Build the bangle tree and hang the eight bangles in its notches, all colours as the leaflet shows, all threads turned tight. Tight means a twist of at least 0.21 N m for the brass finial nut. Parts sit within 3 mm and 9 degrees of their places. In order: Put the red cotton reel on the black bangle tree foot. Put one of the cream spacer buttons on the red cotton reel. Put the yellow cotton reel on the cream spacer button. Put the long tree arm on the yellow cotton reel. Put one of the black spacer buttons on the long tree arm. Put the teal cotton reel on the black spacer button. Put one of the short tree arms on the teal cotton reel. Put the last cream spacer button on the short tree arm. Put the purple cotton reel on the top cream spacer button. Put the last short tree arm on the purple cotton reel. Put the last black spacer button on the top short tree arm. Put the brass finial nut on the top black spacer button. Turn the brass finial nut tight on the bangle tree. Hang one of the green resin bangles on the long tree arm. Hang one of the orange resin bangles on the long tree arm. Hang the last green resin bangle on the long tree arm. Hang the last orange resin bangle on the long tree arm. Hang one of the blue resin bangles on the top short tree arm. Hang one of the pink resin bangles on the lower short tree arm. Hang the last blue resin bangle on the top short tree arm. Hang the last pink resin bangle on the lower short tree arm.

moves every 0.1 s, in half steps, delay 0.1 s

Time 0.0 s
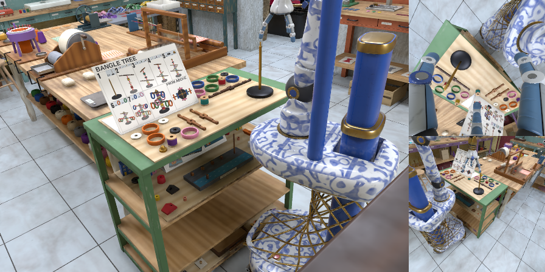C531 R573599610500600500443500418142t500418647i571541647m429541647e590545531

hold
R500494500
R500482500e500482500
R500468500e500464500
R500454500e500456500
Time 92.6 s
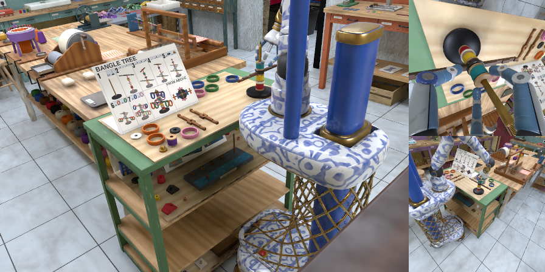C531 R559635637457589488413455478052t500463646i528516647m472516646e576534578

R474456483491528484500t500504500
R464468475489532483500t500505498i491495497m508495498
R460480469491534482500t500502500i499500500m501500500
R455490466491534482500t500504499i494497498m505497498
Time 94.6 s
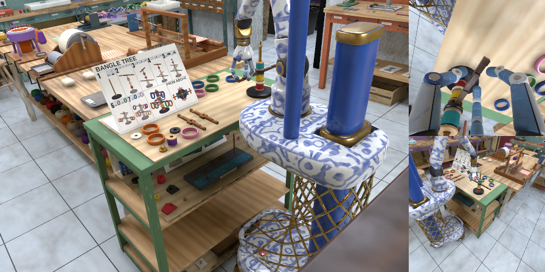C531 R535646620500600500434500575041t500471647i525514646m475515646e556528565

hold
R489480490t500497500i503502500m497501500
R477462480500496500500t500495500i505503500m496502500
R471460473500484500500m496502500
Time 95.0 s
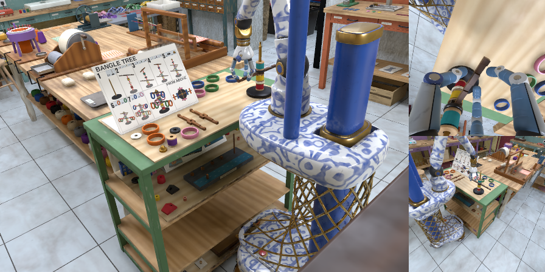C531 R534645619500600500434500575043t500471647i525515646m475515646e557528563

R467466472500472500500
R464474471500466500500
R461482466498464499500
R459490465498464499500
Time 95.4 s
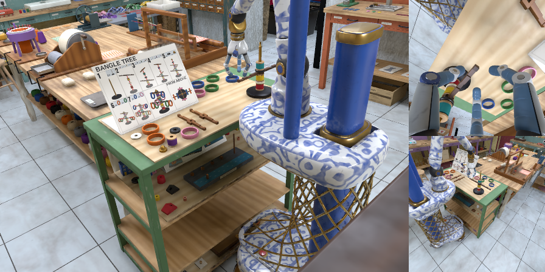C531 R527638613500600501422500562051t500466647i529517646m471517646e558525556

R457496466499464502500
R457500464499464502500
R457502464500464500500
R457506466500464500500
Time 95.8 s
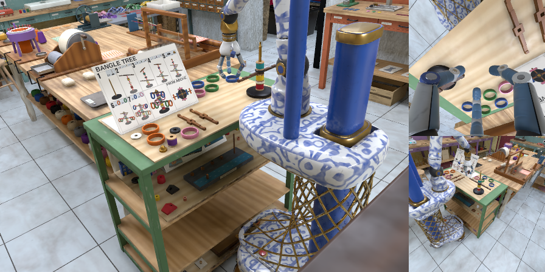C531 R518636606500600500408500539052t500466647i529517646m471517646e557525554

R457510466499464502500
R459514465499464502500
R459514465500464500500
R459516467500464500500
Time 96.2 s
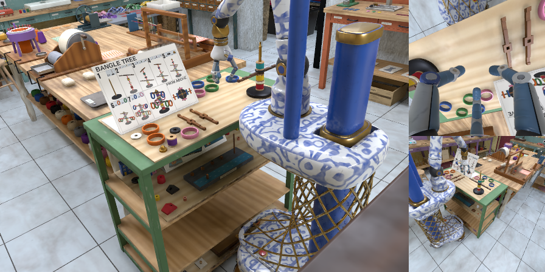C531 R508638598500600501401500512052t500466647i529517646m471517646e554525554

R459520467500464500500
R460522467499464502500
R462524468499464502500
R464526471500466500500
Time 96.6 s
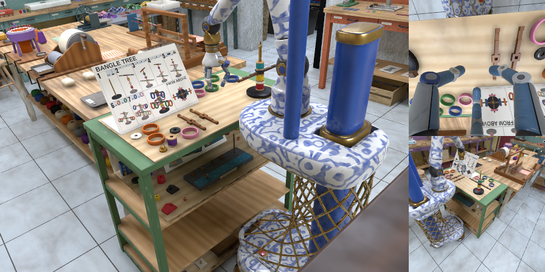C531 R499643591500600501401500485052t500466647i529517646m471517646e550527556

R464530471500466500500
R465536471499464502500
R469538474499464502500
R475542481500464500500
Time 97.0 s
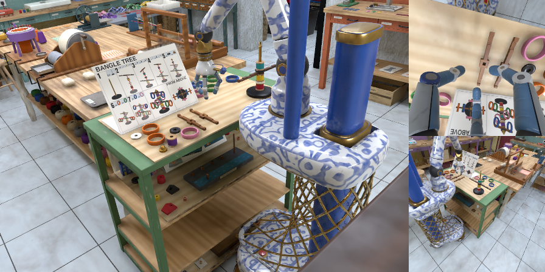C531 R491649585500600500409500459052t500466647i529517646m471517646e543530560

R480546485500464500500
R487544489499472502500
R496538494499482502500
R501524498
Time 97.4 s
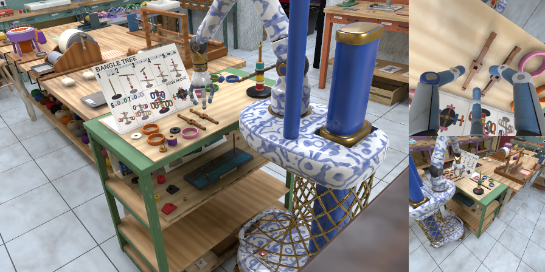C531 R487659581500600500422500438052t500466647i529517646m471517646e536534565

R500508500502498501500
hold
hold
R498514506
